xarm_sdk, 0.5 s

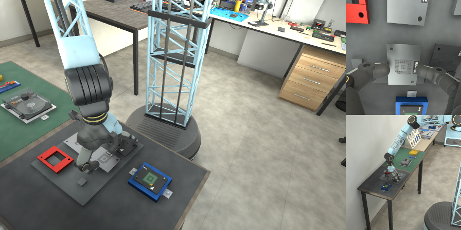R 741 80 27, -3 0 -100, -98 18 2, 45, tips 0 -36 159, 30 110 168, 0 33 161, -30 110 168. Camera 1052 370 572, -73 -21 -65, -36 93 11
arm.set_servo_cartesian([741.1, 79.9, 26.7, 178.6, -0.2, -100.5])
arm.set_gripper_position(253)
arm.move_thumb(0.0, -35.7, 158.8)
arm.move_index(30.3, 110.1, 168.1)
arm.move_middle(0.0, 33.0, 160.9)
arm.move_ring(-30.3, 110.4, 168.3)

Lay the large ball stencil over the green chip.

arm.set_servo_cartesian([741.5, 79.5, 46.4, 179.4, -0.2, -100.5])
arm.set_gripper_position(169)
arm.move_thumb(0.0, -31.5, 157.4)
arm.move_index(30.3, 100.5, 173.2)
arm.move_middle(0.0, 27.0, 158.6)
arm.move_ring(-30.3, 101.0, 173.1)
